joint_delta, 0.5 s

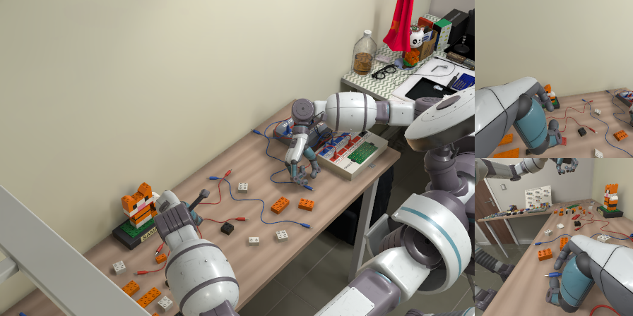R joints 83 44 -64 88 118 -86 -34, 602 -135 23, -64 7 -77, 10 99 0, 10, tips 24 37 133, 26 80 135, 8 54 93. L joints 146 91 -111 114 106 -48 31, 637 399 277, 0 -58 -82, -100 1 0, 10, tips 24 -37 134, 26 -80 135, 8 -54 93. Torso joints 422. Camera -244 1157 1560, 50 -54 -68, -74 -67 -1

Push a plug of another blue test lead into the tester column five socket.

R484493497504487520502501t500500500i500500500m500500500 L500500500500500500500501t500501500i500500500m500500500
